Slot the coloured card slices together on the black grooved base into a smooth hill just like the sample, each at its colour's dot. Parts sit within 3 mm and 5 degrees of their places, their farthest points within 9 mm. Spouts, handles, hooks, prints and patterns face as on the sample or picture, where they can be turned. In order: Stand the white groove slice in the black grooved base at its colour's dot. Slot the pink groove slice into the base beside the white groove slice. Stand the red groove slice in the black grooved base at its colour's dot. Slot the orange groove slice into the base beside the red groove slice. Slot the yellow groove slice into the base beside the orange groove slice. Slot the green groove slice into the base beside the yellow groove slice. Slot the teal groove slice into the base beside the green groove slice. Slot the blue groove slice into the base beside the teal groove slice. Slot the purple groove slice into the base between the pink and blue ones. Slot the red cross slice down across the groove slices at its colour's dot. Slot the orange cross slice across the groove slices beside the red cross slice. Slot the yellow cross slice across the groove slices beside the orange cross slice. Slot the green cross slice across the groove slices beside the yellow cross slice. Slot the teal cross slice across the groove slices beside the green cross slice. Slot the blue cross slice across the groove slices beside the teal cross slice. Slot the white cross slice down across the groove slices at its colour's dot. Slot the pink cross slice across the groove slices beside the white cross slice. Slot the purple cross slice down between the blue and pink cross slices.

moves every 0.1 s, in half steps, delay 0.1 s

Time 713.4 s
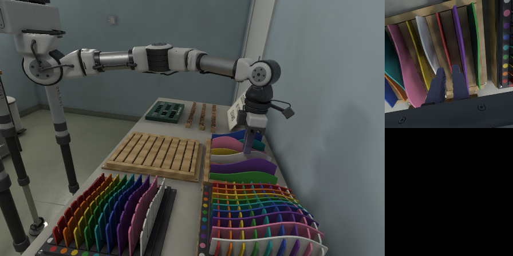C526 R548580389501600499489499401012e474526442

R500566500
R498552499
R500532500
R500516500
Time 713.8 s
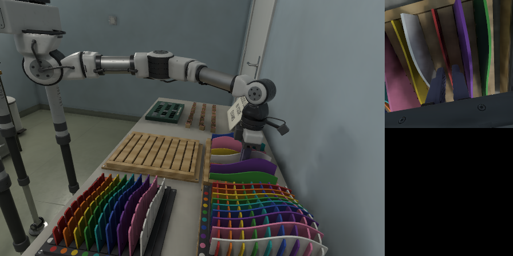C526 R548592389501600499489499401012e474532443

hold
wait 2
R500500500500502500488
hold
hold
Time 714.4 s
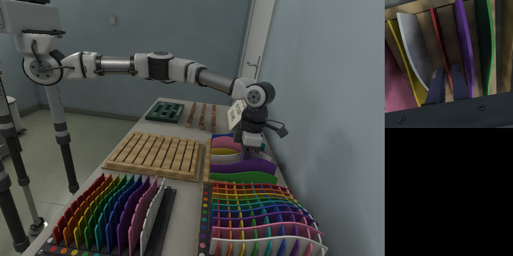C526 R548593389501600499489499401012e474533443

hold
hold
hold
R500492500
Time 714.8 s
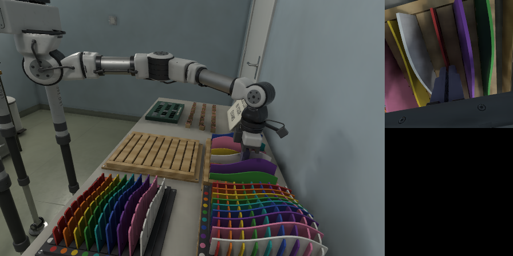C526 R548593389501600499488499401002e474533443

R500478500
R502450501
R502420501
R496404499
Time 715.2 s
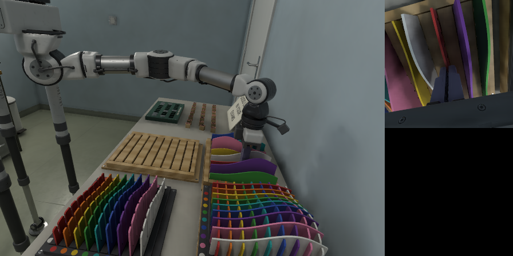C526 R548589389501600499488499401002e474531443

R485408495
R462426488
R430446477
R401466467502498501500
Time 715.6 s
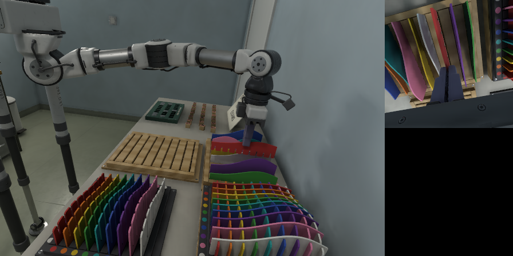C526 R543570387501600499488499401002e472520446

R383482458
R373496457
R371500456
R371500456e488492528
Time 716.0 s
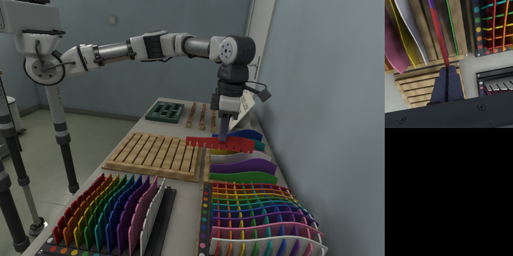C526 R523567380502600500489500401002e469516453

R372500454
R372502454
R372502454
R374508455
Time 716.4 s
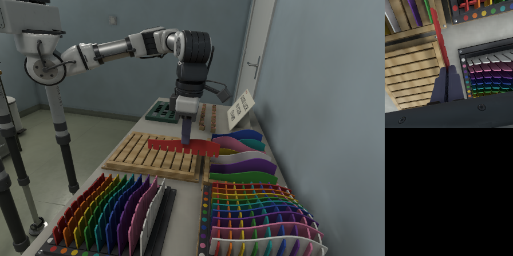C526 R497568372501600500489500401002e467513457

R379518457
R398534464
R430546475
R462546487
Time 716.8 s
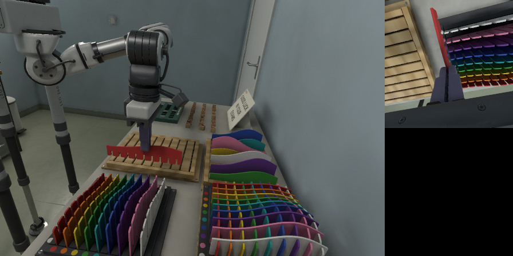C526 R472572363500600500489500401002e467512453

R485530495
R496512499498500499500
hold
R500500500
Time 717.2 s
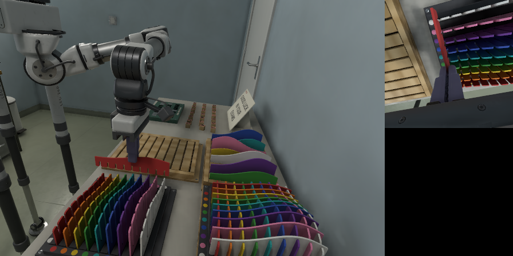C526 R469578362500600500489500401002e468513453

hold
hold
R498512499
R498526499
R498542499
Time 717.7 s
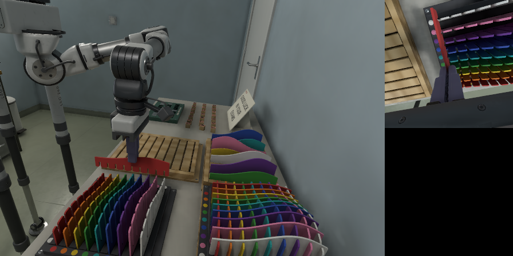C526 R469578362500600499489499401002e468513453

R501548498
R498544499
R500532500
R503518499500502500500
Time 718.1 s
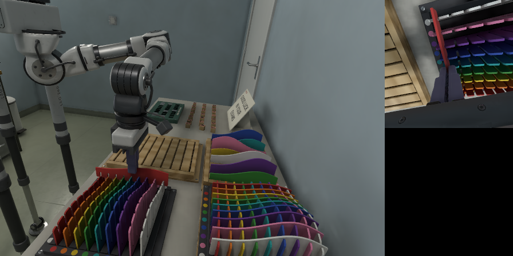C526 R469587362500600500489500401002e469517452

hold
R503502499
R503502499
R500502500
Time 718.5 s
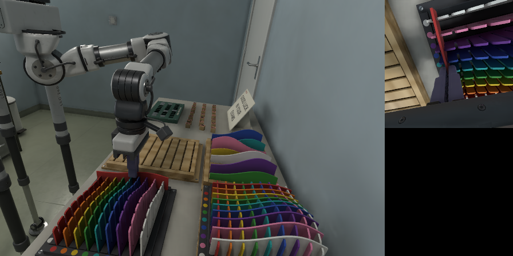C526 R469589362500600500488500401002e470518452

R496502499
hold
R498500499
R502502501
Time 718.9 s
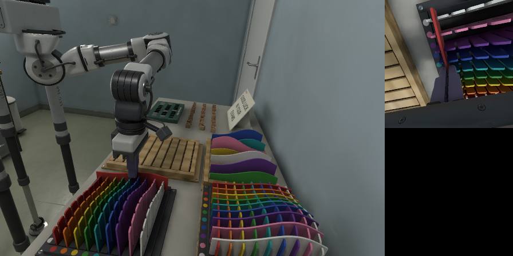C526 R469589362501600500488500401002e470518452

R503504499
hold
R503502499
hold
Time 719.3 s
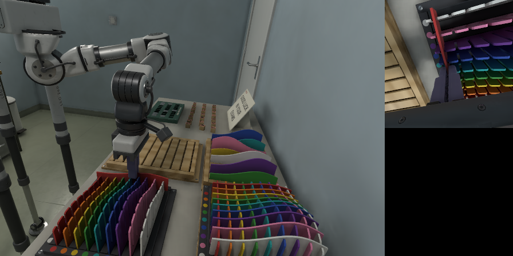C526 R469590362500600500488500401002e470518452

hold
R503500499500500500510
hold
hold
hold
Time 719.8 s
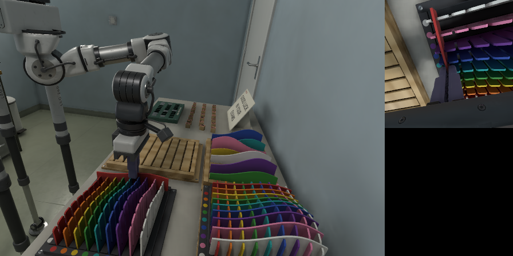C526 R469590362500600500488500401007e470518452

R500500500
hold
R497494501
R497484501
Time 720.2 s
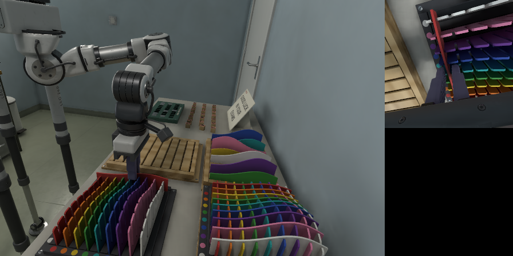C526 R469590362500600500488500401012e470518452

R495478502
R494478504501498498500
R495486509
R499494515
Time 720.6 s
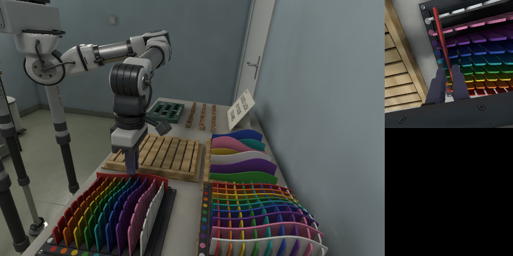C526 R468586362501600500489500401012e469516452

R501508515
R503520510
R504526501
R503522499e505520498
